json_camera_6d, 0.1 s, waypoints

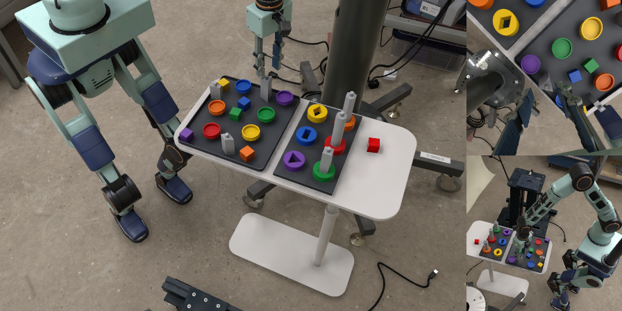R 94 -238 1062, 6 61 79, -79 51 -33, 43. Base. Camera 1519, -6 -61 -79
{"arm": {"position": [0.094, -0.238, 1.062], "rotation": [0.606, 0.607, -0.515, -0.793, 0.509, -0.334], "gripper": 0.043}, "base": [0.000, 0.000, 0.000]}

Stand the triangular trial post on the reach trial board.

{"arm": {"position": [0.094, -0.234, 1.068], "rotation": [0.606, 0.607, -0.514, -0.793, 0.509, -0.334], "gripper": 0.043}, "base": [0.000, 0.000, 0.001]}
